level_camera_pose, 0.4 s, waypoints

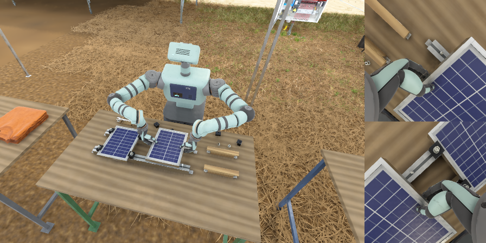R -140 851 687, 80 57 -18, -55 82 12, 14, tips 13 25 104, 19 51 106, 3 53 105. L 26 852 651, -80 57 16, -56 -82 12, 14, tips 14 -26 104, 20 -52 105, 5 -53 106. Base. Camera 966, 2 70 72, 100 -3 0
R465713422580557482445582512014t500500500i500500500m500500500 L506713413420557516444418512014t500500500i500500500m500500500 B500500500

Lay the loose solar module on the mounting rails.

R465717422580557482445582512000t504526489i498479491m501489495 L506718413420558516443419512000t506474489i497521491m500511495
